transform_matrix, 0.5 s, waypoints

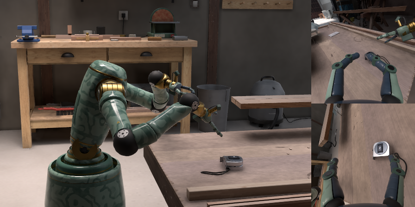R 474 -301 177, 74 38 -56, -5 -79 -61, 83, tips 0 -50 96, 0 49 97. L 424 -120 256, 69 -68 -25, -72 -67 -17, 12, tips 0 12 96, 0 -11 96. Camera -32 -1728 575, 19 96 -21, 98 -19 1
right matrix: 0.673 -0.049 0.738 0.474 -0.478 -0.791 0.383 -0.301 0.565 -0.610 -0.556 0.177; gripper: 0.083; thumb: 0.000 -0.050 0.096; index: 0.000 0.049 0.097
left matrix: 0.051 -0.721 0.691 0.424 -0.301 -0.671 -0.678 -0.120 0.952 -0.173 -0.251 0.256; gripper: 0.012; thumb: 0.000 0.012 0.096; index: 0.000 -0.011 0.096

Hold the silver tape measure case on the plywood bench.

right matrix: 0.681 -0.573 0.456 0.512 -0.700 -0.692 0.175 -0.281 0.215 -0.438 -0.873 0.119
left matrix: 0.200 -0.647 0.735 0.442 -0.308 -0.754 -0.580 -0.152 0.930 -0.110 -0.350 0.189; gripper: 0.015; thumb: 0.000 0.013 0.096; index: 0.000 -0.013 0.097
